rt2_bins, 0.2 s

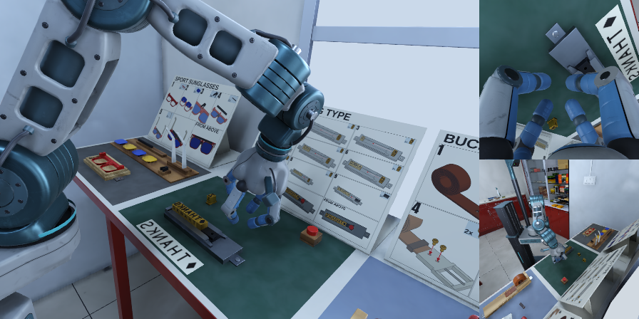R 363 -396 79, 22 23 -95, 64 70 32, 35, tips 0 -28 156, 26 0 156, 0 26 156, -26 0 156. Base. Camera -135 -365 401, 93 -3 -38, 0 -100 7

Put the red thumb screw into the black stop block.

0 133 89 128 113 141 134 205 128 128 129 127 128 128 128 127 128 130 128 128 128 128 128
